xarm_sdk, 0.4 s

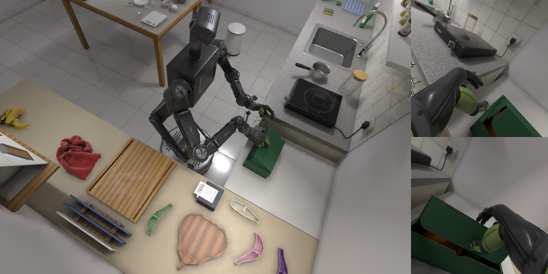R 546 -60 140, 48 6 -88, 88 -4 48, 50, tips 15 15 124, 24 79 125, 6 80 125, -10 41 62, -22 40 57. L 522 135 143, 80 -40 -44, -45 -89 -1, 40, tips 15 -20 124, 24 -74 125, 7 -75 125, -10 -40 66, -22 -39 59. Base. Camera 453 -809 1240, -17 48 -86, 87 48 9
right.set_servo_cartesian([545.9, -60.0, 139.6, 151.5, -4.4, 89.6])
right.set_gripper_position(439)
right.move_thumb(15.0, 14.8, 124.4)
right.move_index(23.7, 79.1, 125.4)
right.move_middle(6.1, 79.6, 125.2)
right.move_ring(-10.0, 41.2, 62.4)
right.move_little(-21.7, 40.0, 56.7)
left.set_servo_cartesian([522.3, 135.3, 143.3, -179.1, -63.7, -27.6])
left.set_gripper_position(350)
left.move_thumb(15.1, -19.7, 124.5)
left.move_index(23.9, -73.9, 125.1)
left.move_middle(6.8, -74.5, 125.3)
left.move_ring(-10.1, -40.3, 66.1)
left.move_little(-21.6, -38.7, 59.1)
base.move(0.0, 0.0, 0.0)

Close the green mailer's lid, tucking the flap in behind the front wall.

right.set_servo_cartesian([541.2, -60.1, 116.6, 142.5, -4.2, 90.3])
right.set_gripper_position(292)
right.move_thumb(15.0, 22.7, 123.4)
right.move_index(23.7, 76.0, 124.4)
right.move_middle(6.1, 75.6, 124.2)
right.move_ring(-10.1, 41.1, 63.0)
right.move_little(-21.3, 39.8, 57.5)
left.set_servo_cartesian([522.8, 135.4, 143.0, -179.1, -63.6, -27.5])
left.set_gripper_position(351)
left.move_thumb(15.3, -19.6, 124.5)
left.move_index(23.9, -74.0, 125.1)
left.move_middle(6.8, -74.6, 125.3)
left.move_ring(-10.1, -40.4, 66.2)
left.move_little(-21.3, -38.7, 59.2)
